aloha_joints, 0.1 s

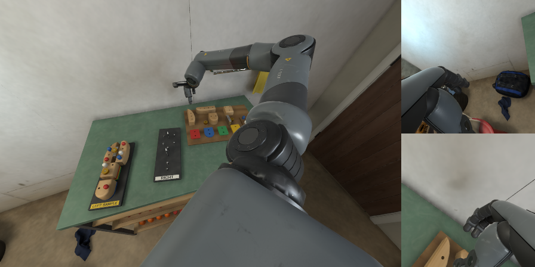R joints 52 101 -69 88 -107 45 -126, 552 -539 167, 0 -1 -100, 78 -62 1, 48, tips 17 15 123, 26 79 124, 6 79 124, -13 40 67. L joints -10 62 45 133 75 -98 20, 414 443 356, 0 0 -100, -100 0 0, 96, tips 17 13 122, 29 -106 123, 6 -107 125, -18 -107 121. Torso joints 662. Base. Head -52 50. Camera 97 -61 632, 39 -51 -77, -79 -61 0
[-0.176, 1.090, 0.779, 2.318, 1.303, -1.709, 0.344, 1.00, 0.017, 0.013, 0.122, 0.029, -0.106, 0.123, 0.006, -0.107, 0.125, -0.018, -0.107, 0.121, 0.907, 1.755, -1.212, 1.528, -1.861, 0.788, -2.205, 0.50, 0.017, 0.015, 0.123, 0.026, 0.079, 0.124, 0.006, 0.079, 0.124, -0.013, 0.040, 0.067, 0.662, 0.000, 0.000, 0.000, -0.911, 0.873]

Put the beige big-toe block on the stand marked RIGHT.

[-0.175, 1.091, 0.778, 2.318, 1.302, -1.709, 0.344, 1.00, 0.017, 0.013, 0.122, 0.029, -0.106, 0.123, 0.006, -0.107, 0.125, -0.018, -0.107, 0.121, 0.837, 1.743, -1.238, 1.378, -1.765, 0.685, -2.312, 0.50, 0.017, 0.015, 0.123, 0.026, 0.079, 0.124, 0.006, 0.079, 0.124, -0.013, 0.040, 0.066, 0.662, 0.000, 0.000, 0.000, -0.911, 0.873]
